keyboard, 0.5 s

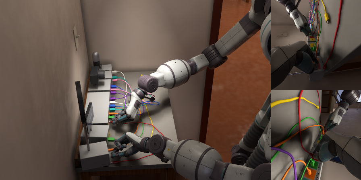R -141 1041 1235, -84 54 1, 2 5 -100, 0, tips 19 52 153, 25 65 155, 9 54 86. L -131 1041 1006, -83 54 -14, 24 11 -96, 0, tips 20 -49 152, 26 -66 155, 9 -54 83. Base. Camera 1084, -2 57 82, 100 4 0

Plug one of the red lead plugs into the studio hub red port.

R> d13 f8 w4 q1 j1 thumb -2 -19 4 index -3 18 4 middle 0 1 5 L> d15 f11 s11 i2 e2 j1 z8 thumb 0 11 1 index -2 -11 1 middle 0 0 7
